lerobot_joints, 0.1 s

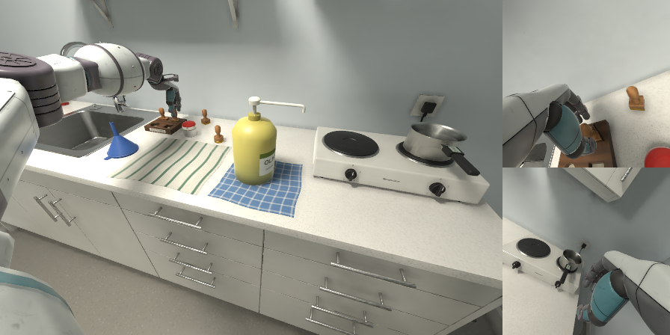R joints 138 65 -76 118 77 -78 45, 701 -256 1216, 17 3 -99, 97 17 17, 39, tips 21 28 153, 30 88 155, 6 88 154. L joints -37 115 55 46 95 -46 16, 818 893 990, 3 6 -100, -83 -56 -6, 43, tips 21 -27 154, 29 -89 155, 6 -90 154. Torso joints 367. Base. Head 34 36. Camera 230 49 1332, 67 45 -59, 55 -83 0
{"right_j1.pos": 137.5, "right_j2.pos": 64.7, "right_j3.pos": -75.6, "right_j4.pos": 117.7, "right_j5.pos": 76.7, "right_j6.pos": -78.3, "right_j7.pos": 45.1, "right_grip.pos": 33, "right_thumb_x.pos": 21.2, "right_thumb_y.pos": 28.1, "right_thumb_z.pos": 153.0, "right_index_x.pos": 29.7, "right_index_y.pos": 87.9, "right_index_z.pos": 154.6, "right_middle_x.pos": 5.9, "right_middle_y.pos": 88.0, "right_middle_z.pos": 154.2, "left_j1.pos": -37.2, "left_j2.pos": 115.3, "left_j3.pos": 55.2, "left_j4.pos": 45.7, "left_j5.pos": 94.9, "left_j6.pos": -45.9, "left_j7.pos": 16.3, "left_grip.pos": 36, "left_thumb_x.pos": 21.3, "left_thumb_y.pos": -26.6, "left_thumb_z.pos": 153.6, "left_index_x.pos": 29.5, "left_index_y.pos": -88.9, "left_index_z.pos": 154.6, "left_middle_x.pos": 6.3, "left_middle_y.pos": -90.1, "left_middle_z.pos": 154.1, "t1.pos": 367.0, "forward.pos": 0.0, "left.pos": 0.0, "turn_left.pos": 0.0, "pan.pos": 33.6, "tilt.pos": 35.8}

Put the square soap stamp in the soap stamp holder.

{"right_j1.pos": 137.6, "right_j2.pos": 64.6, "right_j3.pos": -75.6, "right_j4.pos": 117.6, "right_j5.pos": 76.7, "right_j6.pos": -78.3, "right_j7.pos": 45.1, "right_grip.pos": 33, "right_thumb_x.pos": 21.1, "right_thumb_y.pos": 27.8, "right_thumb_z.pos": 153.1, "right_index_x.pos": 29.7, "right_index_y.pos": 88.1, "right_index_z.pos": 154.7, "right_middle_x.pos": 6.0, "right_middle_y.pos": 88.7, "right_middle_z.pos": 154.0, "left_j1.pos": -35.8, "left_j2.pos": 116.1, "left_j3.pos": 57.5, "left_j4.pos": 45.6, "left_j5.pos": 92.7, "left_j6.pos": -49.1, "left_j7.pos": 16.8, "left_grip.pos": 34, "left_thumb_x.pos": 21.3, "left_thumb_y.pos": -27.6, "left_thumb_z.pos": 153.6, "left_index_x.pos": 29.5, "left_index_y.pos": -87.9, "left_index_z.pos": 154.6, "left_middle_x.pos": 6.3, "left_middle_y.pos": -88.1, "left_middle_z.pos": 155.1, "t1.pos": 366.4, "forward.pos": 0.0, "left.pos": 0.0, "turn_left.pos": 0.0, "pan.pos": 33.6, "tilt.pos": 35.8}
